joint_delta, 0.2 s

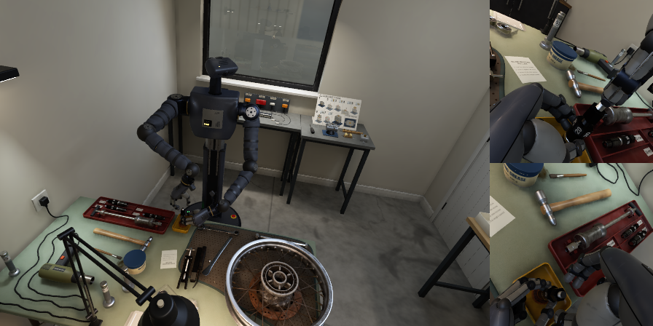R joints 83 17 -109 83 72 -86 143, 545 -86 150, -8 24 -97, 30 -92 -26, 38, tips 15 21 124, 24 73 125, 6 73 125, -10 40 67, -22 39 60. L joints 26 8 -41 56 108 -33 -19, 546 -80 68, -21 -90 -37, -97 23 0, 18, tips 15 -31 123, 22 -64 125, 6 -63 125, -10 -43 56, -22 -42 51. Torso joints 782. Base. Camera 1627 181 1157, -84 3 -54, -4 99 11

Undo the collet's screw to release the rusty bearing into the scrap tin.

R497499499496498502499501t500500500i500500500m500500500r500500500l500500500 L501500500498500499500485t504465483i498521491m500518491r500500500l500500500 B500500500
